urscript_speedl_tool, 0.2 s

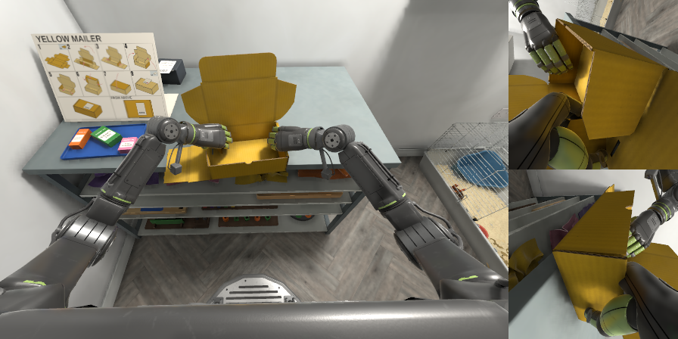R 94 502 489, -11 66 74, -99 -1 -14, 7, tips 13 43 123, 20 65 124, 4 65 124, -13 65 121, -27 67 109. L -129 513 485, -1 81 58, -100 0 -2, 26, tips 15 -26 124, 21 -67 125, 4 -67 125, -13 -68 122, -27 -70 109. Base. Head -1 54. Camera 535, 0 80 59, 100 0 0

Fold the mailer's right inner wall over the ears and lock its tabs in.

speedl(in_tool([0.000, 0.000, 0.000, 0.00, 0.00, 0.00]), a=5) # right
rq_move(255) # right
set_thumb([0.000, 0.000, 0.000]) # right
set_index([0.000, 0.000, 0.000]) # right
set_middle([0.000, 0.000, 0.000]) # right
set_ring([0.000, 0.000, 0.000]) # right
set_little([0.000, 0.000, 0.000]) # right
speedl(in_tool([0.000, 0.000, 0.000, 0.00, 0.00, 0.00]), a=5) # left
rq_move(187) # left
set_thumb([0.000, 0.000, 0.000]) # left
set_index([0.000, 0.000, 0.000]) # left
set_middle([0.000, 0.000, 0.000]) # left
set_ring([0.000, 0.000, 0.000]) # left
set_little([0.000, 0.000, 0.000]) # left
set_base([0.000, 0.000, 0.00])
set_head([0.00, 0.00])
